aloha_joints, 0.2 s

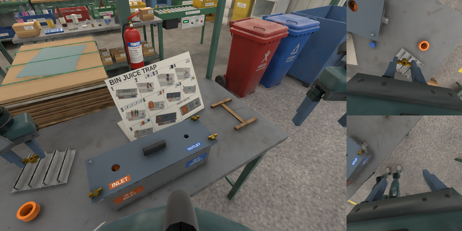R joints 97 72 -78 116 -80 106 46, 379 -328 318, 0 -1 -100, 0 -100 1, 96. L joints 89 90 -91 125 -91 89 72, 326 388 205, 0 1 -100, -61 79 1, 35. Torso joints 497. Base. Camera 111 3 579, 72 2 -69, 3 -100 0
[1.555, 1.579, -1.589, 2.179, -1.593, 1.549, 1.263, 0.31, 1.694, 1.258, -1.360, 2.021, -1.396, 1.850, 0.795, 0.87, 0.497, 0.000, 0.000, 0.000]

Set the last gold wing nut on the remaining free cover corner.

[1.525, 1.426, -1.611, 2.195, -1.622, 1.503, 1.520, 0.22, 1.690, 1.260, -1.362, 2.023, -1.398, 1.846, 0.794, 0.87, 0.499, 0.000, 0.000, 0.000]
